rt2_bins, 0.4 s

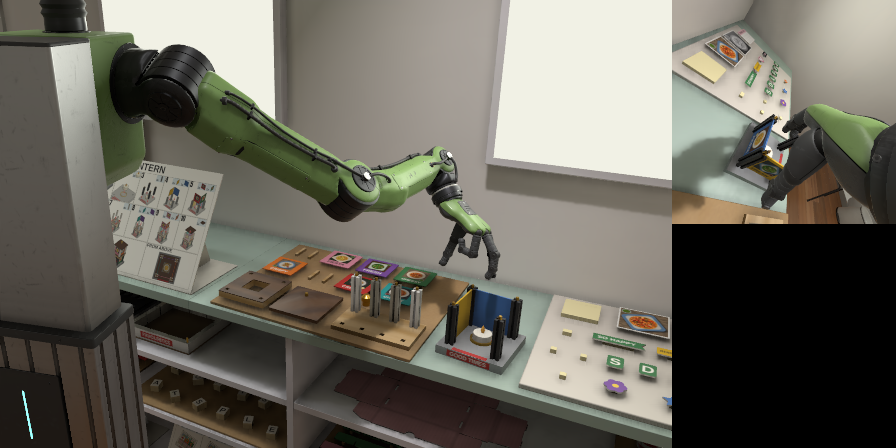R 372 -642 155, -23 6 -97, -47 -88 6, 95, tips 15 -9 124, 24 102 125, 7 101 126, -10 40 66. Base. Camera -830 -626 685, 91 20 -35, 22 -98 1

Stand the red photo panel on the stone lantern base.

0 141 191 98 132 121 144 3 128 128 128 128 128 128 128 128 128 128 128 128 128 128 128
